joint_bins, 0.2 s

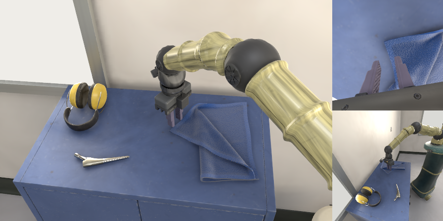R joints 5 69 2 55 -4 56 -15, 716 -48 75, 1 -2 -100, 23 -97 2, 27. Torso joints 827. Camera 110 374 811, 61 -39 -69, -58 -81 -5

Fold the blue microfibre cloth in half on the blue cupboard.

124 139 127 107 124 138 124 66 128
